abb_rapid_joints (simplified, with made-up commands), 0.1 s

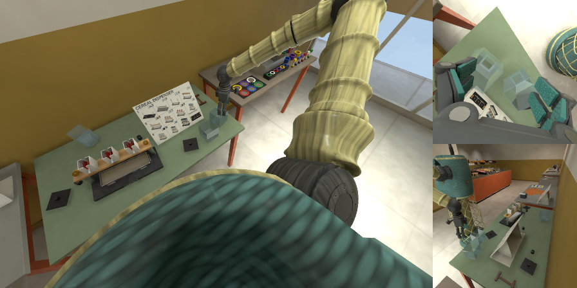R joints 130 55 18 108 -78 -50 -7, 655 -474 982, 0 -1 -100, -67 75 -1, 100. Torso joints 803. Base. Head -34 57. Camera 108 -49 1638, 45 -30 -84, -56 -83 0
MoveAbsJ [130.0,55.4,18.4,108.0,-77.7,-50.3,-7.4], v10, fine, tool0;
g_MoveTo 99.7;
Set_torso [802.6];
Set_base [0.0,0.0,0.0];
Set_head [-34.3,57.2];

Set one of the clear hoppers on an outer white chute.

MoveAbsJ [129.8,55.0,18.4,108.1,-77.7,-50.2,-7.0], v40, fine, tool0;
Set_base [0.1,0.0,0.0];
Set_head [-34.2,57.2];
